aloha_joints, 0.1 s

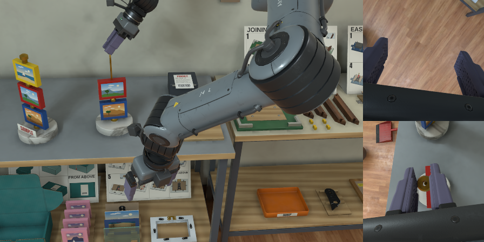R joints 65 54 -98 107 -22 -30 -89, 533 -179 327, 57 30 -77, 48 -88 0, 21. L joints -21 82 -27 116 -31 -14 -131, 287 374 243, 22 -27 -94, -78 -62 0, 94. Torso joints 714. Base. Camera 140 1102 953, 8 -82 -57, -99 -13 4
[-0.366, 1.435, -0.468, 2.031, -0.536, -0.242, -2.282, 1.00, 1.128, 0.948, -1.712, 1.876, -0.386, -0.531, -1.561, 0.22, 0.714, 0.000, 0.000, 0.000]

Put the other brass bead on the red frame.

[-0.367, 1.436, -0.468, 2.031, -0.536, -0.241, -2.282, 1.00, 1.111, 0.934, -1.719, 1.852, -0.360, -0.528, -1.579, 0.00, 0.714, 0.000, 0.000, 0.000]
